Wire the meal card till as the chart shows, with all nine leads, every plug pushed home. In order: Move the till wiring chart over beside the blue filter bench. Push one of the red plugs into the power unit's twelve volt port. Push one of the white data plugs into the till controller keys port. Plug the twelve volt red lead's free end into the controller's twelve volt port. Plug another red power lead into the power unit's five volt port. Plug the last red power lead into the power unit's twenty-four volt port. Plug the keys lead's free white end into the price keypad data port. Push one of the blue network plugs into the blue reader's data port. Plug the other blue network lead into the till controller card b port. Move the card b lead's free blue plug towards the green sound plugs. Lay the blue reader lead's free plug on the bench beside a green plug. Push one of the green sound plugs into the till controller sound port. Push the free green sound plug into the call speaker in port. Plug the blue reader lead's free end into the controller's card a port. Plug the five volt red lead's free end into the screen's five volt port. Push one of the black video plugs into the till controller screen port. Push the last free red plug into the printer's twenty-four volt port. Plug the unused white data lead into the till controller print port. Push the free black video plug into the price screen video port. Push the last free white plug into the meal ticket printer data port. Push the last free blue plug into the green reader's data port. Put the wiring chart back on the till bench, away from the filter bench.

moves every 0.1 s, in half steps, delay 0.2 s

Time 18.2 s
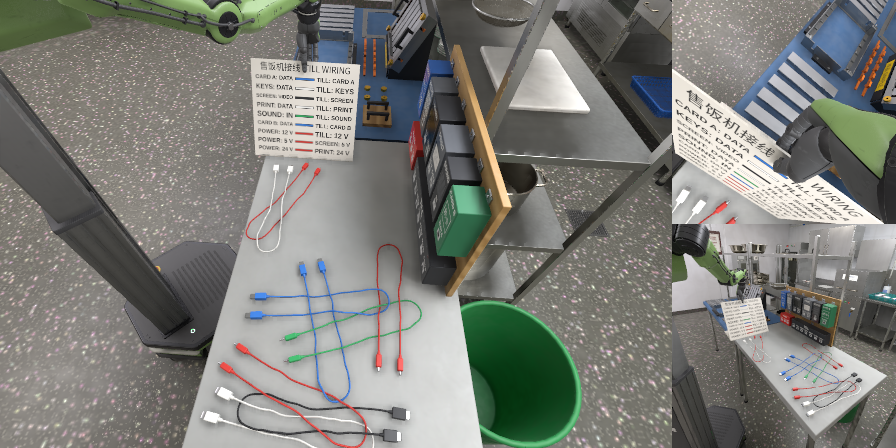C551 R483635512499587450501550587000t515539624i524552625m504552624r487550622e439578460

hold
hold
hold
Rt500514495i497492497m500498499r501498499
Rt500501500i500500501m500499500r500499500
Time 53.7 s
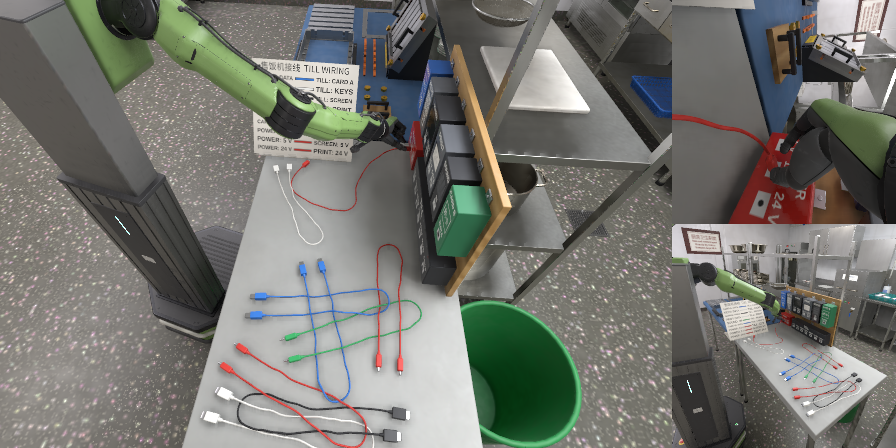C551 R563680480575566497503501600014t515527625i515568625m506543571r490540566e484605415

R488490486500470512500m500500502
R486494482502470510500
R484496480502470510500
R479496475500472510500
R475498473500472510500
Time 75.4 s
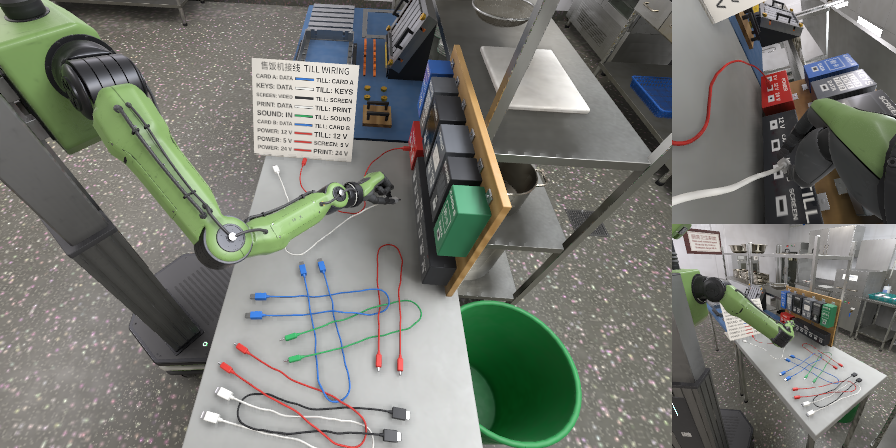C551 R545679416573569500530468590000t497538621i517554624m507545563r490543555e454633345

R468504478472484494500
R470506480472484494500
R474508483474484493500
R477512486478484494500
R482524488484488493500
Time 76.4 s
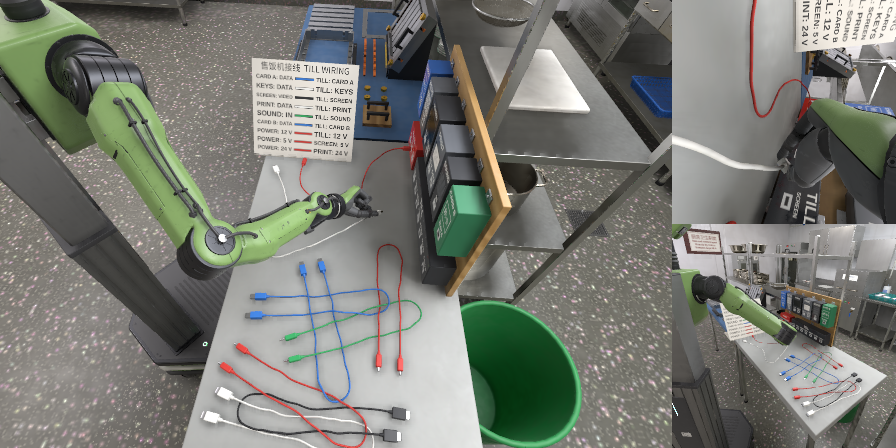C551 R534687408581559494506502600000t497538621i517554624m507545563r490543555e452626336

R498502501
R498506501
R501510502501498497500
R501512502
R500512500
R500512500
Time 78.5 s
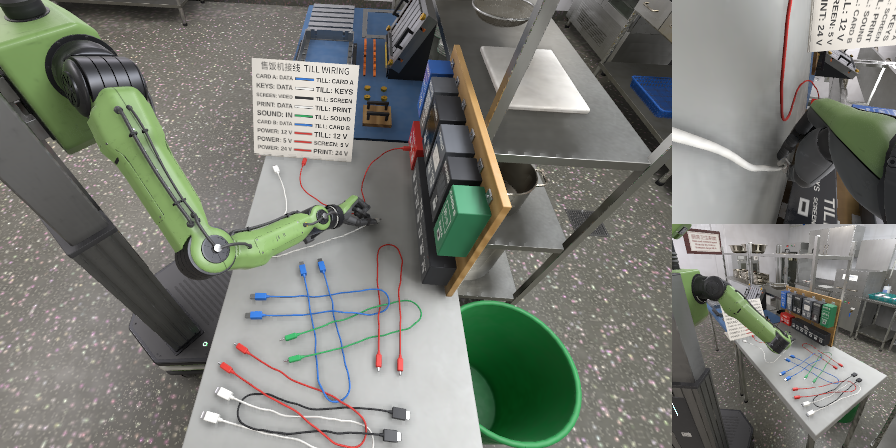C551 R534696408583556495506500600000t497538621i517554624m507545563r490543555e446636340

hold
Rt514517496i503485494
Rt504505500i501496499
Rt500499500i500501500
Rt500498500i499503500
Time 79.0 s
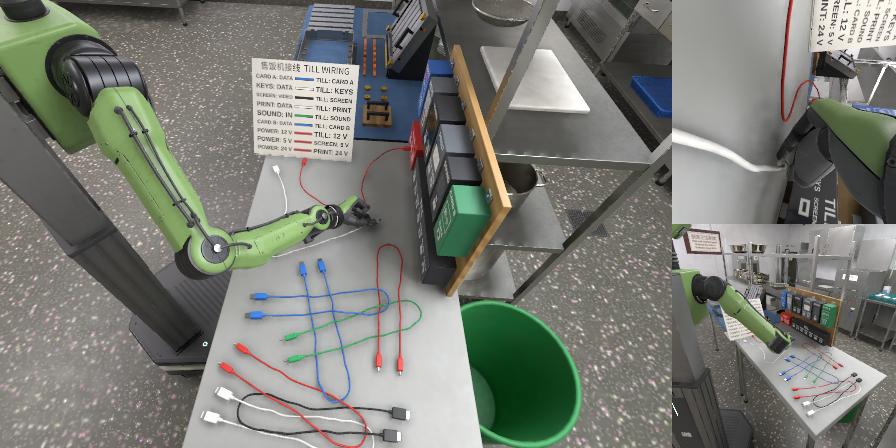C551 R534696408583556495506500600000t497538621i518554624m507545563r490543555e446636341

Rt501497500i499504500
R500500500t502495500i499505500m500500501r500500501
Rt511487502i498514501m500501504r500498505
Rt514489503i498514501m500499504r500497506
Rt513493503i499508501m500499507r500498507
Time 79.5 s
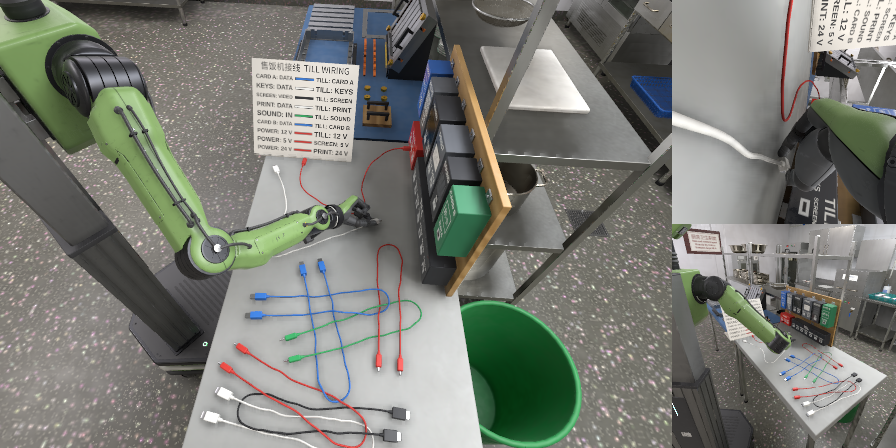C551 R534696408583556495506500600008t499530621i516562624m507545564r490542557e446637341

Rt509499501m500499504r500499506
Rm500500506r500500504
Rt503500500m500499503
Rm499500502
Rm499500501r500500501
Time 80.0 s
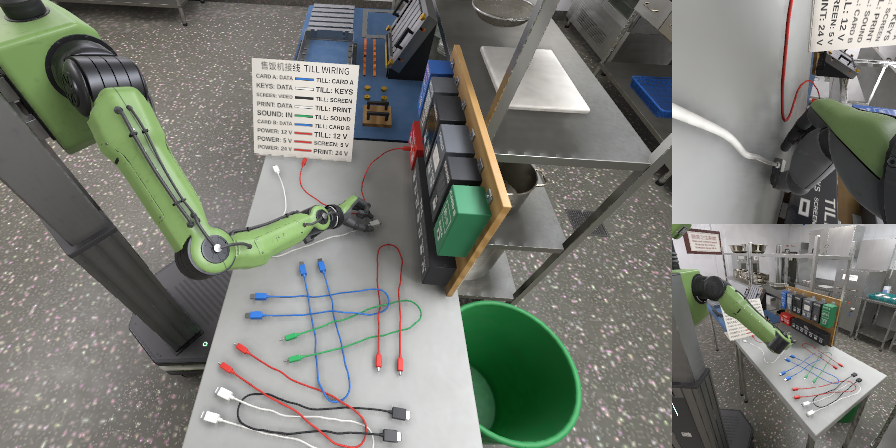C551 R534696408583556495506500600018t514523624i515570625m506543573r490540565e446636341

hold
R500498500m500500501
R500488500
R498478501501498502500
R498466501499498503500
R499460498499496503500
R496468491502486506500
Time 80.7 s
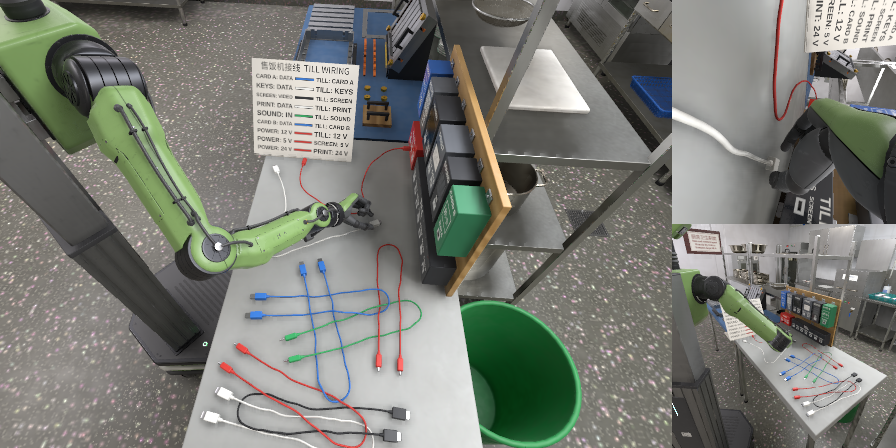C551 R534692408582557495505501600018t514523624i515570625m506543574r490540566e448632338

R493480483506474509500
R493492477506468509500
R493496477507470506500
R495498487
R498498494501496502500
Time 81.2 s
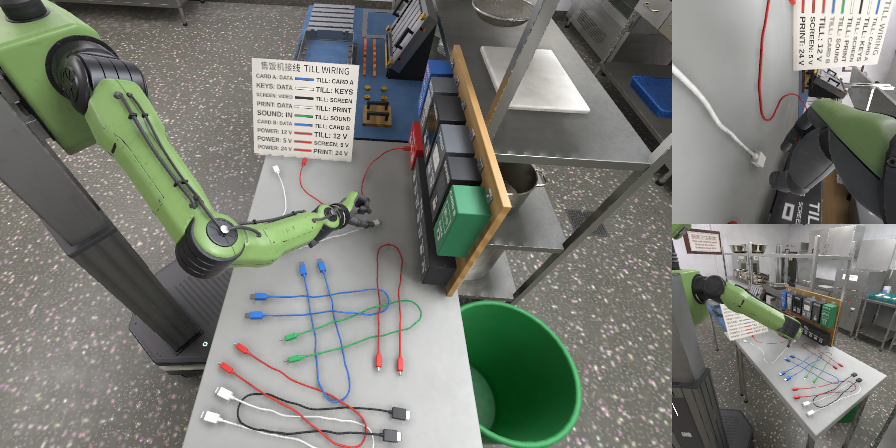C551 R532687404577562515483496599018t514523624i515570625m506543574r490540566e456616333

hold
hold
hold
R501488502e500490500
R499470503e500472500
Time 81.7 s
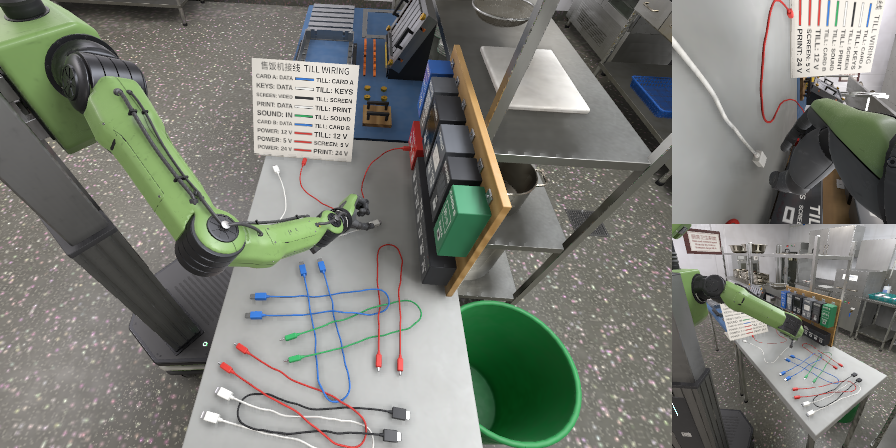C551 R532687404576562517482496598018t514523624i515570625m506543574r490540566e456615332

R498456501e500458500
R497452499e502452499
R497458499e498458501
R500470500e497470499
R500486500e498488501
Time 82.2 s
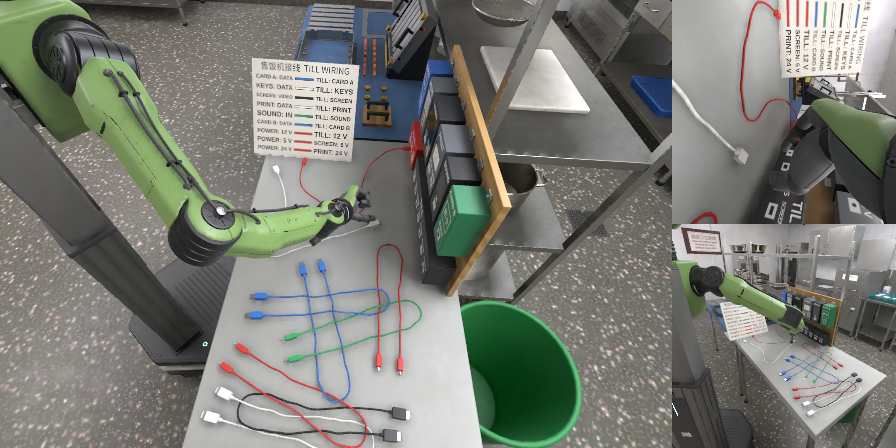C551 R532676404576562517482496598018t514523624i515570625m506543574r490540566e456604332

hold
hold
hold
hold
B504500502
B517500508
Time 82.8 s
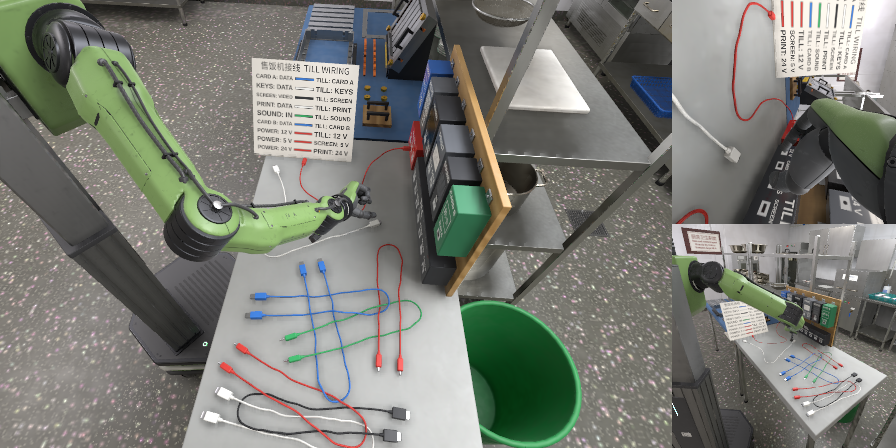C551 R532675404577562517482496598018t514523624i515570625m506543574r490540566e456603332

B533500517
B544501524
R506504511 B547501526
B542501522
B529501515
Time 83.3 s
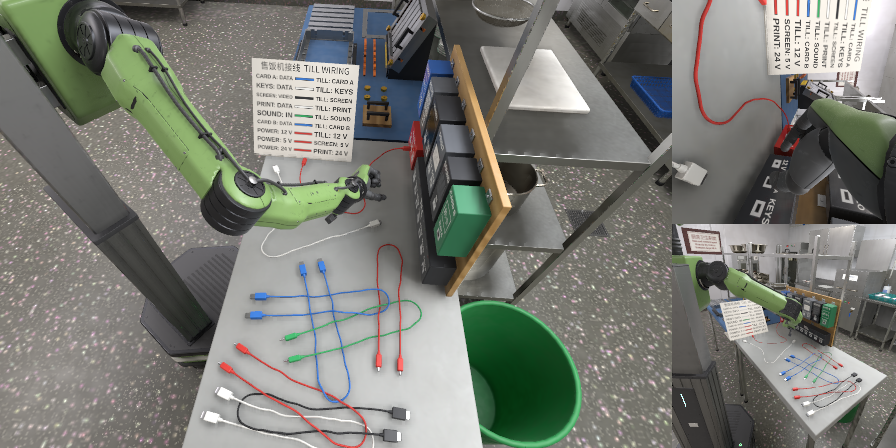C551 R544675428575562522476496597018t514523624i515570625m506543574r490540566e472603352

B513500506
hold
hold
hold
hold
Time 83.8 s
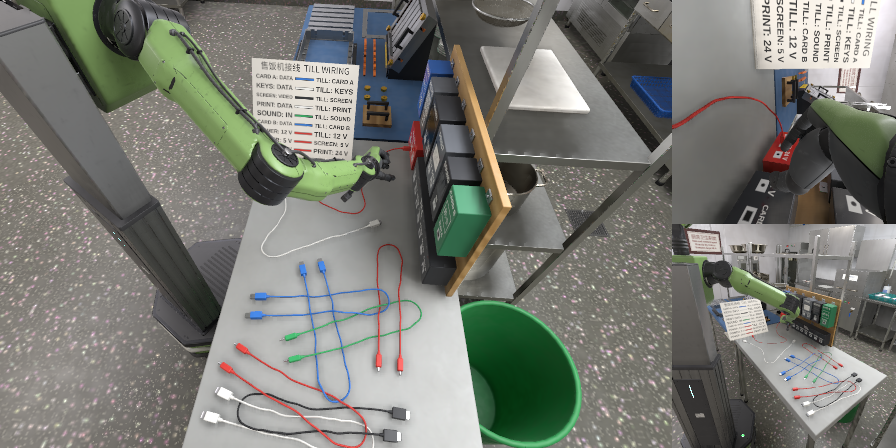C551 R547674439575562524473496596018t514523624i515570625m506543574r490540566e479603361

hold
R500500500
hold
hold
hold
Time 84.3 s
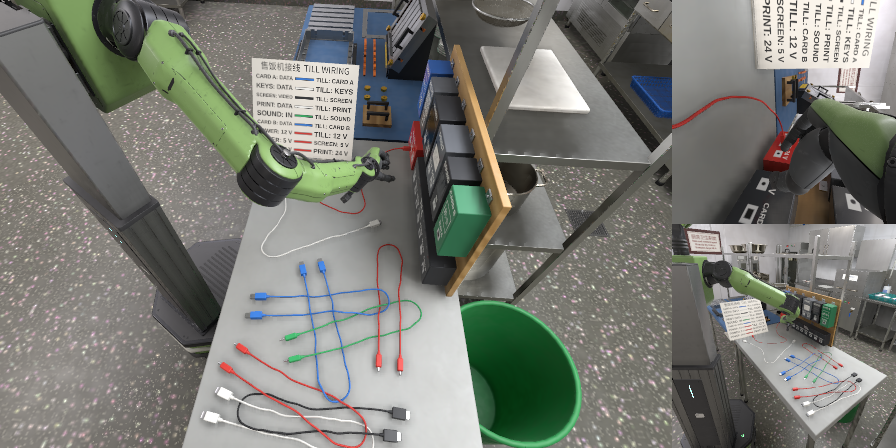C551 R547674438575562524473496596018t514523624i515570625m506543574r490540566e478603361

R493516477499490502500
R483528449499482504500
R478532434502478506500
R474528428502476508500
R472522427504478505500
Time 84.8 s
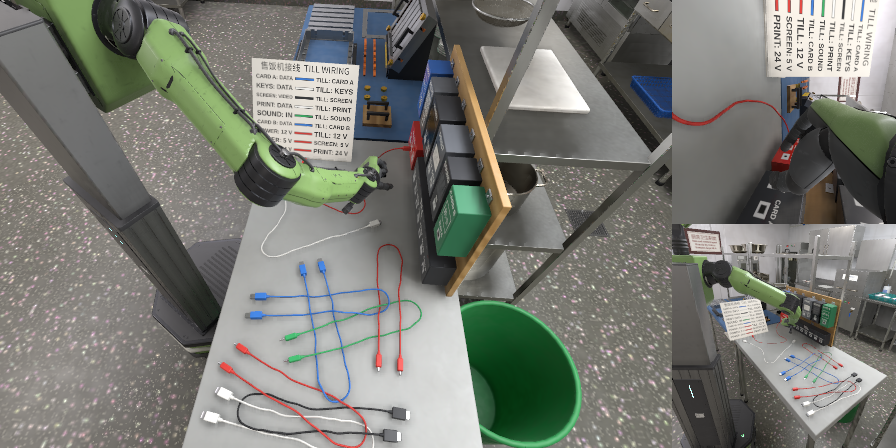C551 R544679430570564532463495593018t514523624i515570625m506543574r490540566e477602359

R470514428504478505500
R467510426504480505500
R466510429503484503500
R471522444499494498500
R478530463496502495500
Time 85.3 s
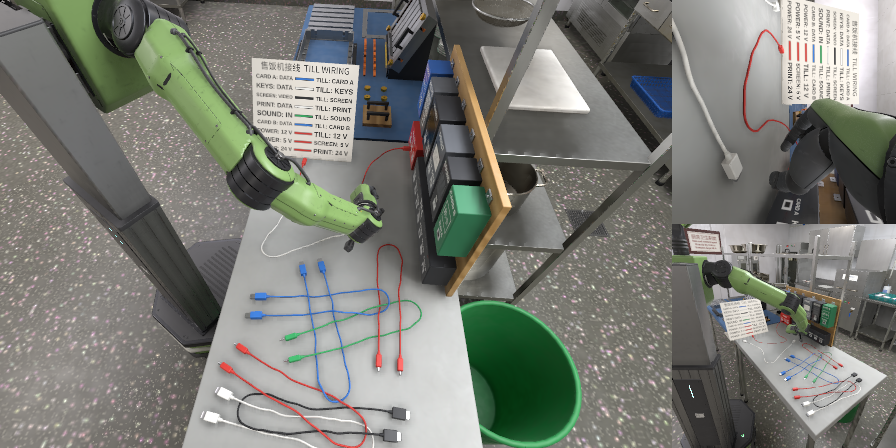C551 R536684410559565547446490583018t514523624i515570625m506543574r490540566e475601356

R488522481
hold
hold
R501500502498500501500
hold
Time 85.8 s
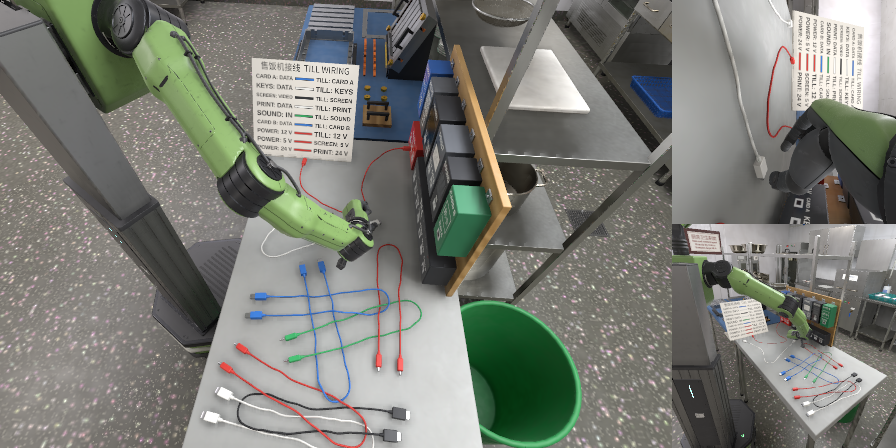C551 R533688405561565545447492584018t514523624i515570625m506543574r490540566e472603355

hold
R507510508493510506500
R512520513488520508500
R510524514491520498500
R505524509498514488500
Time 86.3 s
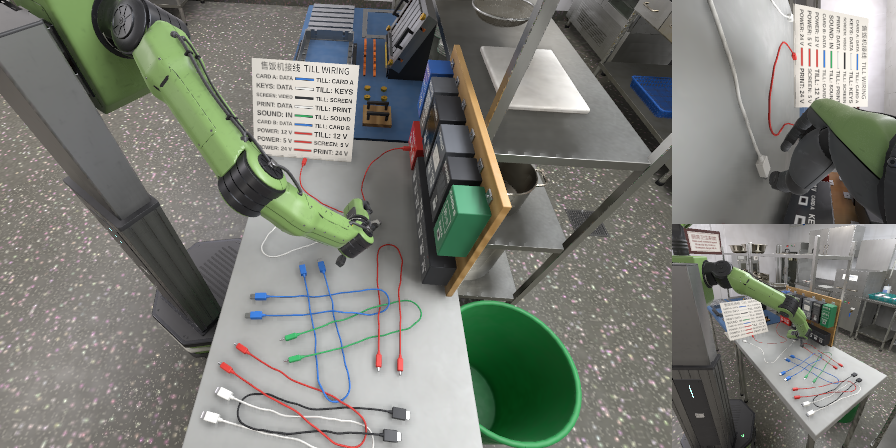C551 R534691406562569537453495588018t514523624i515570625m506543574r490540566e472603355

R504522505502508485500
R502518501502504487500t501503500i500496500
R501514502502502491500t501504500i500495500
R501510502500502494500i500495500
Rt500503500i500495500
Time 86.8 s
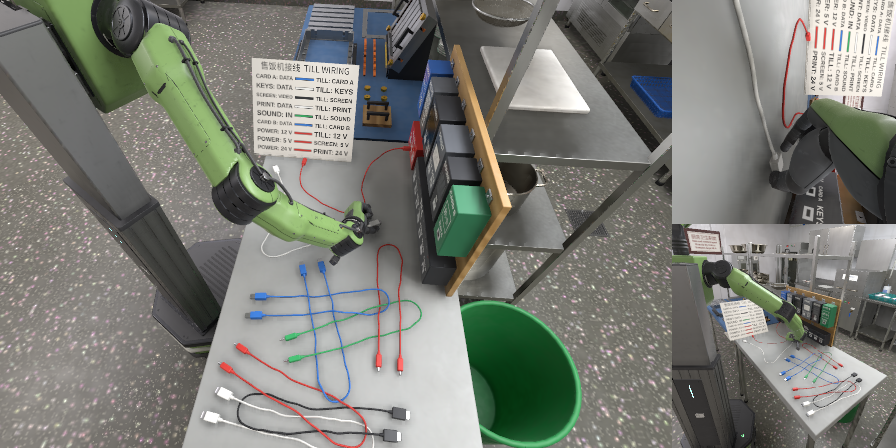C551 R535696407572562532460499592015t515526624i515567626m506543574r490540566e467610355

Rt500503500i500495500
R500502500t500504500i500494500
Ri501493499
Rt500504500i501493499
Rt500504500i501493499
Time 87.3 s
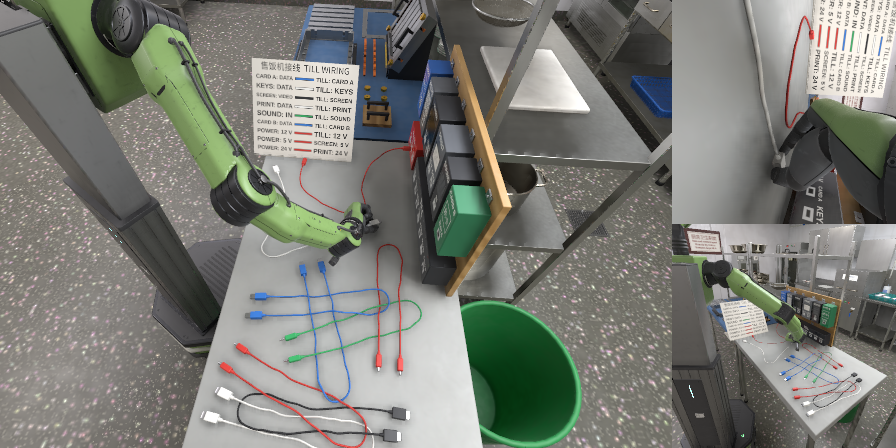C551 R536696407573561532460500592008t515530624i515563626m506543574r490540566e466611356

Rt501500500i500498499
R499496498499500504500t501508498i502490497m500500499r500500499
R501488498498498509500t502517494i503481492m500500497r500500497
R502474499496494514500t502522492i504478491
R502464499495492518500t501515495i502486495m500500497r500500497
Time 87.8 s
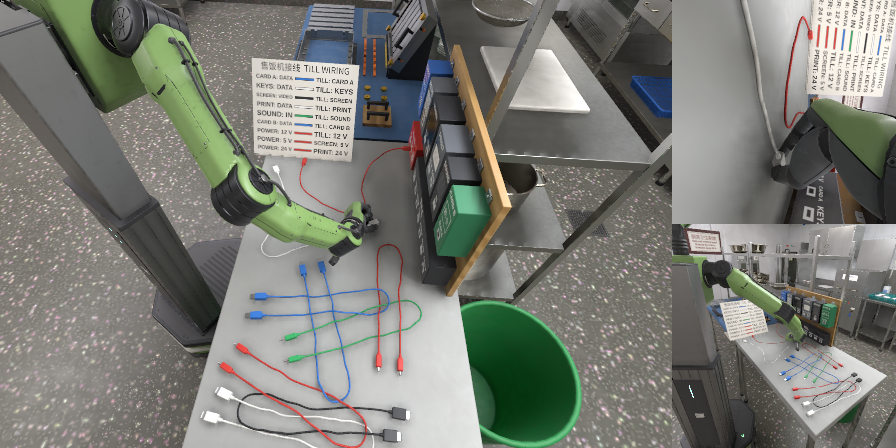C551 R535696407571562532460499592005t515531624i516559625m506543573r490540566e467611356

R502458499497490524500t501511497i502490497m500500497r500500497
R502460499499490523500m500500497r500500497
R502474501500494515500i502489496m500500497r500500497
Rm500500497r500501497
hold
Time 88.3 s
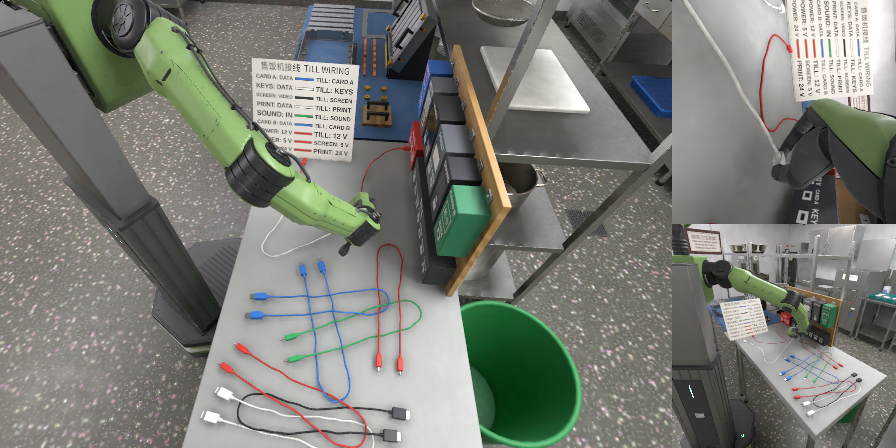C551 R536686407556575535453493588004t515532624i516559626m506544568r490540560e477597356

Rm500500497r500501498
hold
Rm500500497r500501498
R507494510499502502500
R522482525495506504500
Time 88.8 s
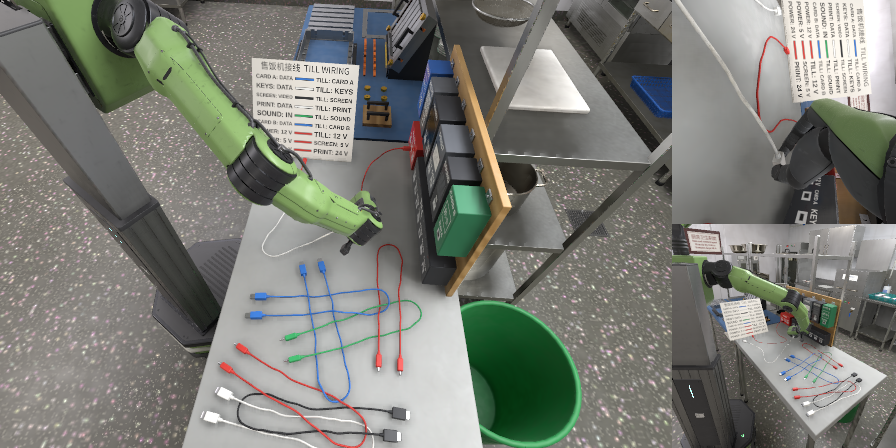C551 R536686407556575535453493588004t515532624i516559625m506544564r490542557e477597356

R533478540490512503500m500501499r500501499
R536480552485520500500
R534486550485526498500
R527488540484528496500t502512496i502488496
R519490530484528494500t502515495i502485495
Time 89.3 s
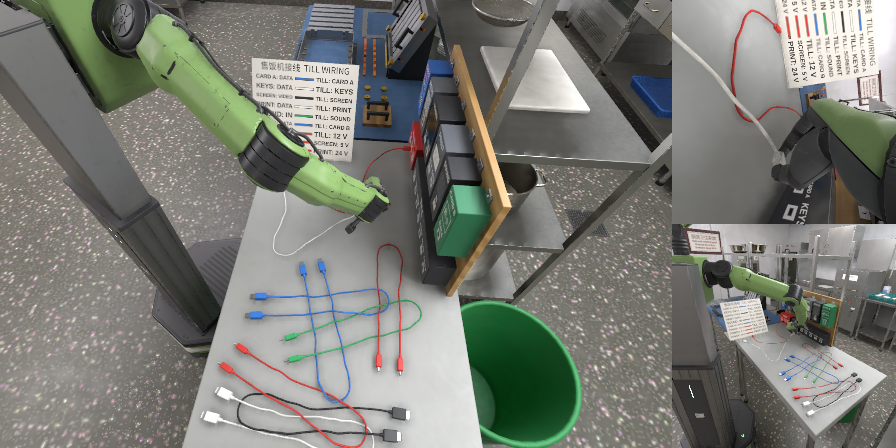C551 R544682417559579519467501594005t515532624i516559625m506545562r490543555e483590360

R511494522488528493500t502512496i502488496
R507496517491530490500t502511497i502489496
R507496510494530487500
R505494509496530487500
R503492510496530487500
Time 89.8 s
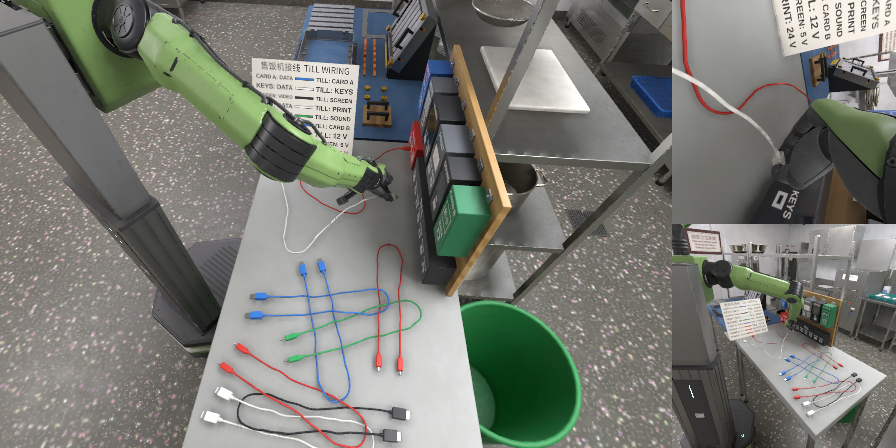C551 R547680422565576496492513599005t515532624i517559625m506545562r490543555e485588361

R514494506500522487500
R539502499507510488500
R543506496510502491500
R522504498t501512496i501488496
Rt501511497i501489497
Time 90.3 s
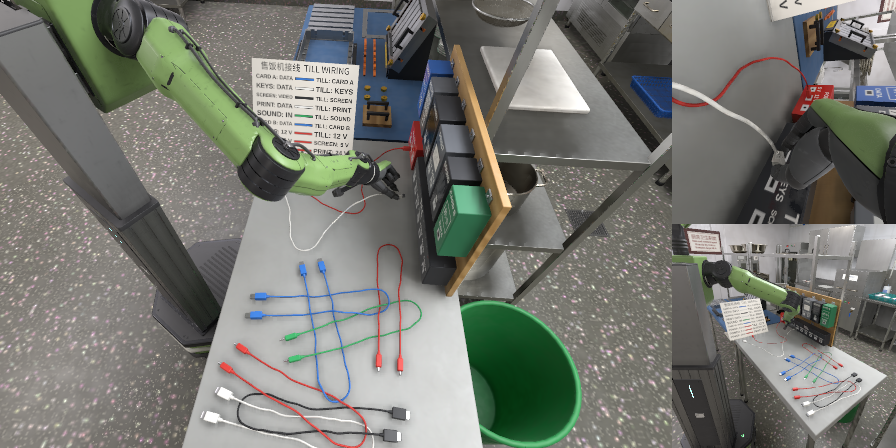C551 R554679422572568485512510599005t516532624i517559625m506545562r490543555e479601360

hold
Ri501489496
hold
R502502499502498499500
R512514492506492498500
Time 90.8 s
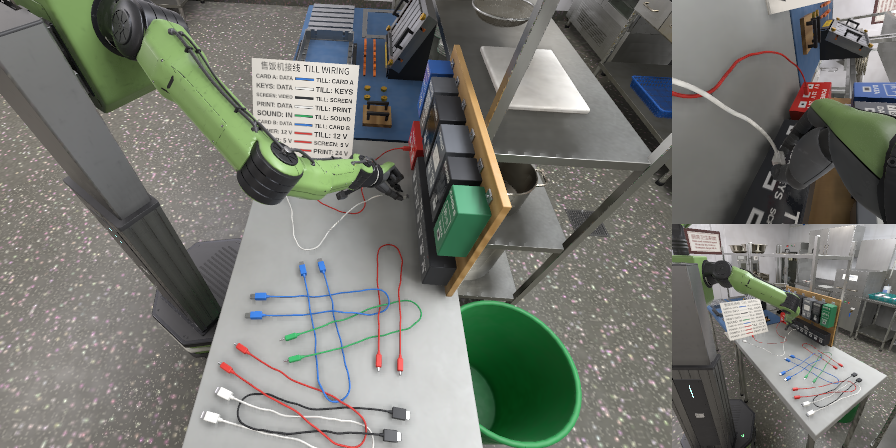C551 R555679422572568485512509599005t515532624i516559625m506545562r490543555e479601360

R518524484509488495500
R518524484508490493500
R516518491507496494500
R513510496505500494500
R510504499
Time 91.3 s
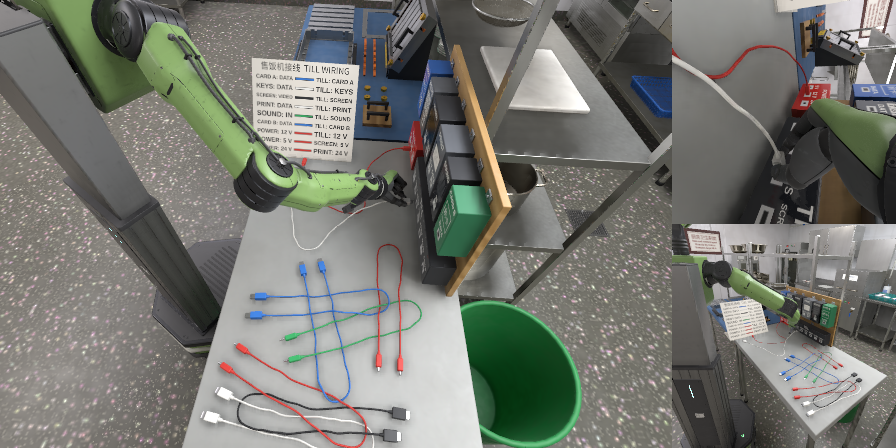C551 R559684419576565495505502600005t515532624i516559625m506545562r490543555e475609362

R506502500501500496500
R506502500
R506500500
R506498500499502498500
hold
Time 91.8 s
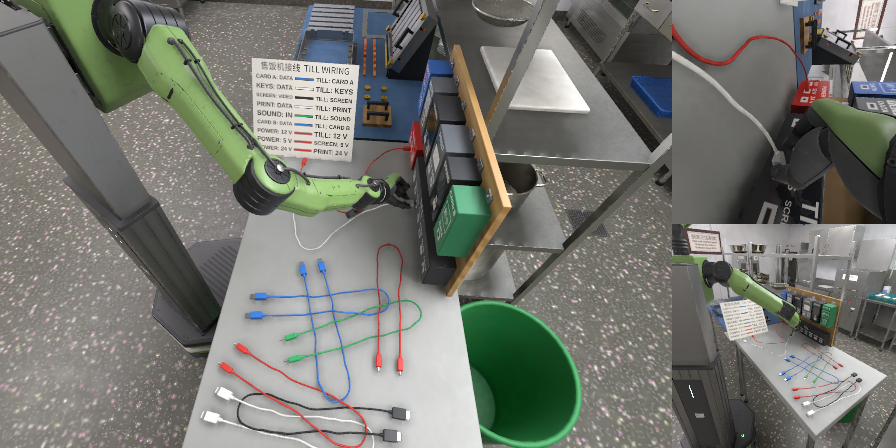C551 R561685419577563496505501600005t516532624i516559625m506545562r490543555e474612363

Rt500514495i502487495
Rt501517494i503484494
Rt501519493i503482493
Rt501523491i504478491
R504502499t502525490i505476489
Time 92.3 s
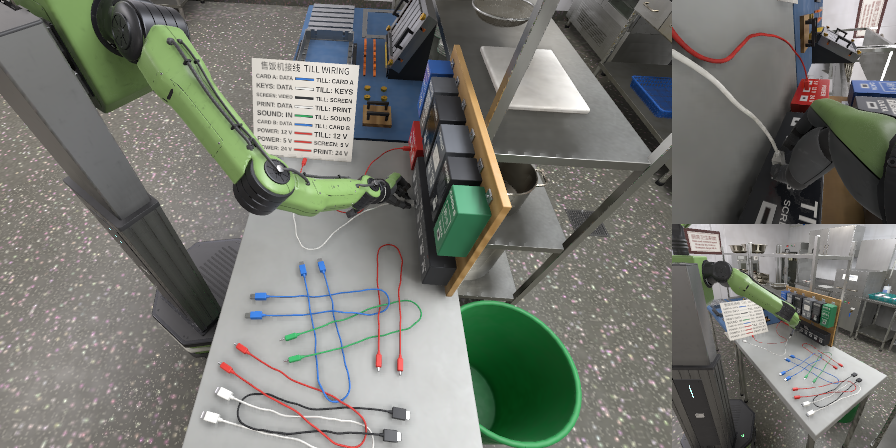C551 R561685419578563495506501600004t516532624i516559625m506545562r490543555e474612363

R505502496502500499500
R507502496i505475489
R508500498499500498500
hold
hold
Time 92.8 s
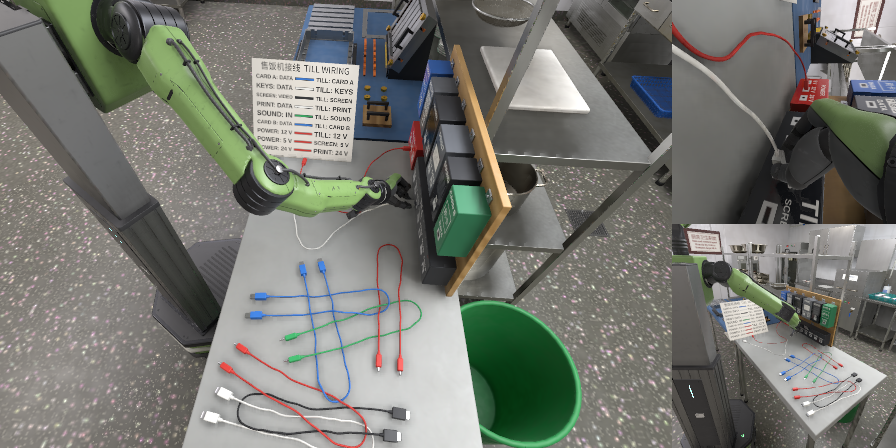C551 R562685419578562496506500600004t516533623i516559625m506545562r490543555e474613363

hold
R509502495t500526489i505473487
R511502495502502499500
R515500493
R514500492499502498500
R516500491
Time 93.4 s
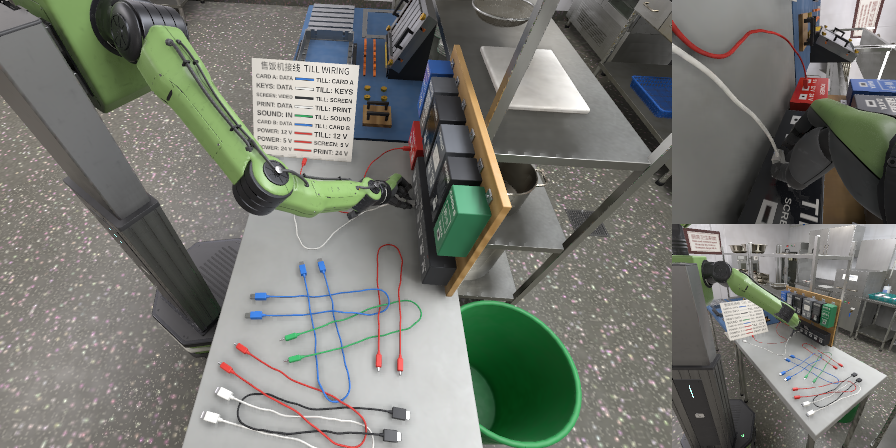C551 R562685419578562496506499600003t517533623i517559625m506545562r490543555e474614364

R518502490
R516502491499500498500t501525489i504472486
hold
hold
hold
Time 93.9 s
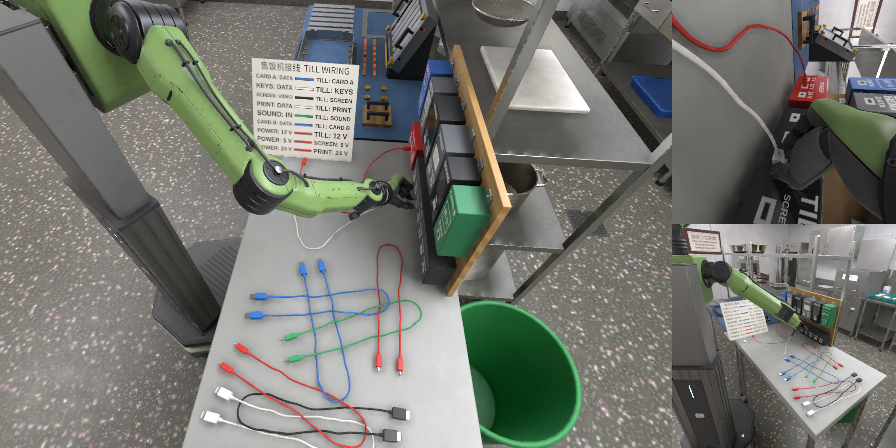C551 R564685419579561496506499600003t517534623i517559625m506545562r490543555e474614365

R512502492499502498500
R513502494
R513500494
R515502493
hold
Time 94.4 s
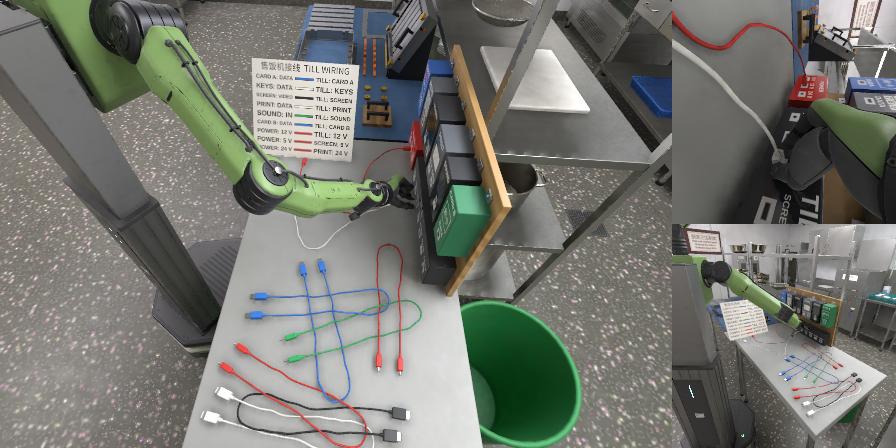C551 R564685419580560496506498600003t517533623i517559625m506545562r490543555e474615365

Rt501520493i503479491
R505502496498500501500t500507498i501492498
R496502499499498502500t500499500i500501500
R496504499499498504500t500498500i499502500
R498502499t500497500i499503500
Rt500496500i499503500
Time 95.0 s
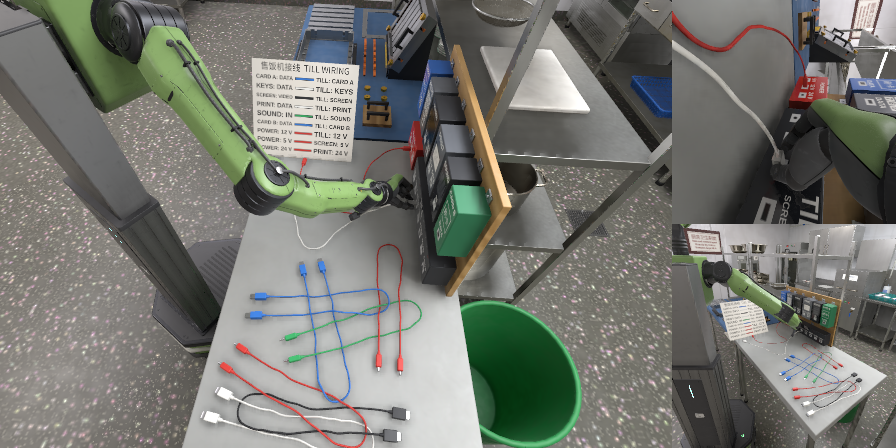C551 R563685419579562497505499600007t516531623i517561626m506545562r490543555e474614364

Rt500497500i500503500
Ri500503499m500500502r500499503
Rt499499501i499503500m500499507r500498506
R498496499t499499501m500498508r500497507
R494490500497498503500t499499501m500499507r500499506
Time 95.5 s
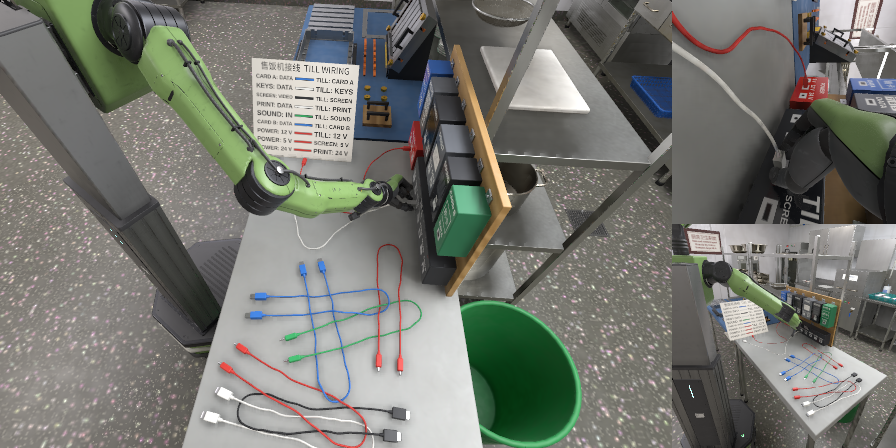C551 R563685418579562496505499600012t516528623i516565625m506544565r490542558e474614364

R486480502496498507500m500500505r500500504
R480472502493498511500m500500502r500500503
R478472502491492513500t499499500i499501500m500500502
R478478502493482512500i500501500
R482484501499474511500m500501502
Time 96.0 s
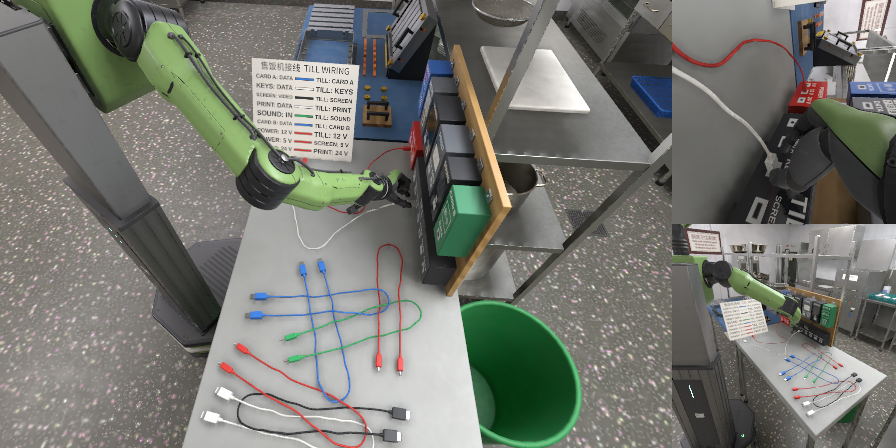C551 R560681419575566495503504600013t516526624i515567626m506543572r490540565e477606361

R489488497504470507500
R493488496507470502500
R491486497508470500500
R487482500509470502500
R484480501511472501500
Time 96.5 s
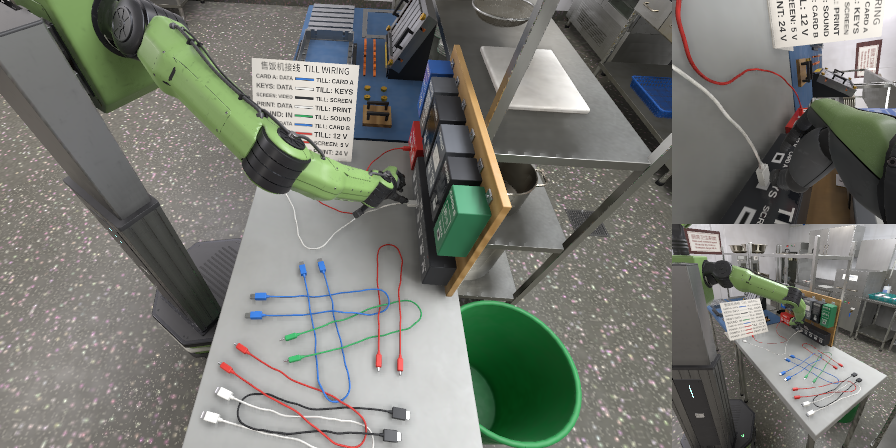C551 R556677419569570517475501597015t515526624i515568626m507544574r490540566e482594361

R482480503510472499500
R480478504510472499500
R478476502512472498500
R476474503512472498500
R474472504512474498500
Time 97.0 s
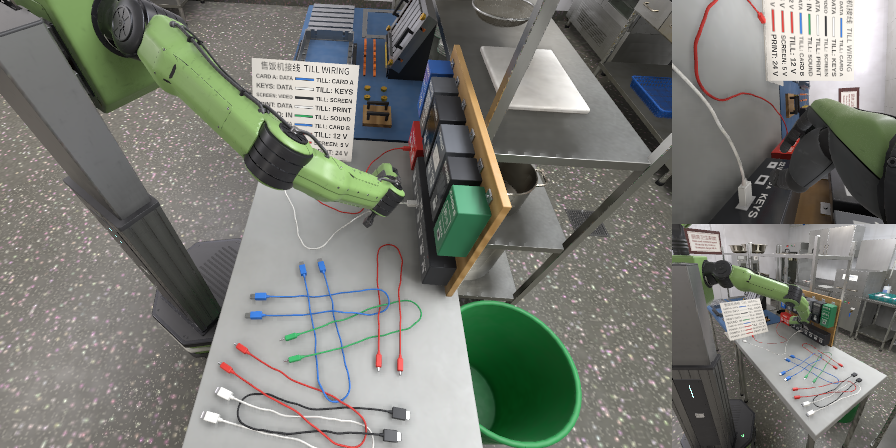C551 R551671421562568539452493588015t515526624i515568626m507544574r490540566e483592361

R472472504512474498500
R478478502508480500500
R490488501504490501500
hold
hold
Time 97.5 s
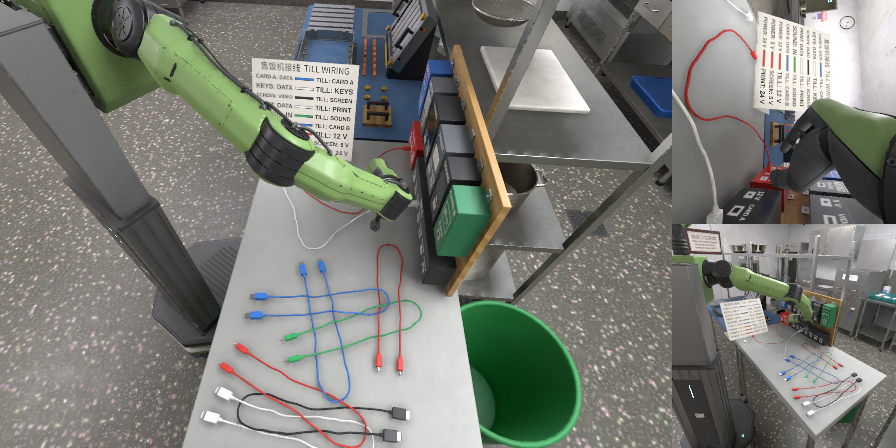C551 R544665422552562558434485574015t515526624i515568626m507544574r490540566e484591361

hold
B498500503
B493500510
B485500522
R498498501 B476499534
B468499544
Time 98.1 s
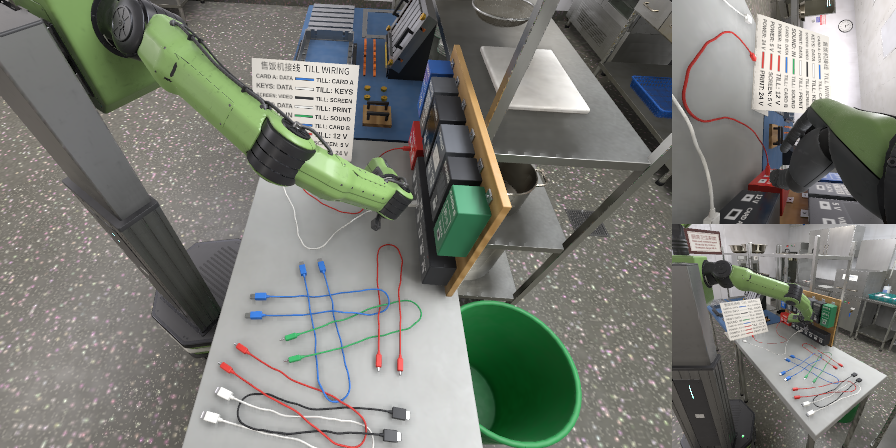C551 R543665424550562560433485572015t515526624i515568626m507544574r490540566e485591362

R496498501 B462498551
B457498560
B452497567
R500500500 B449497572
B447496575
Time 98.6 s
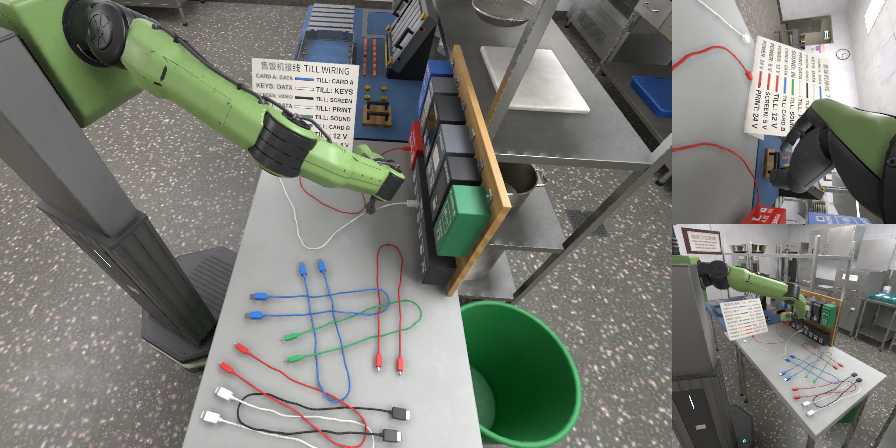C551 R530664440538562569420485558015t515526624i515568626m507544574r490540566e485591368

B446496577
B446496576
B448496573
B451497569
B455497563
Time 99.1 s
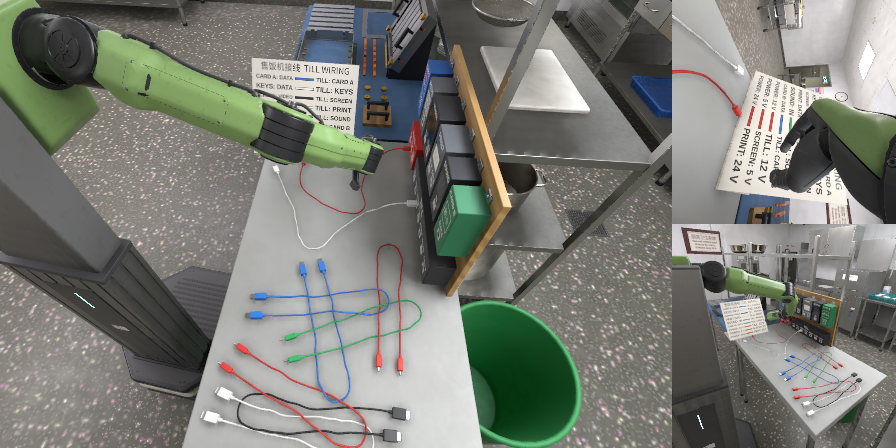C551 R508664456518562576407485535015t515526624i515568626m507544574r490540566e484591374

B460497557
B466498548
B473498536
R502500501 B481499526
B489499516
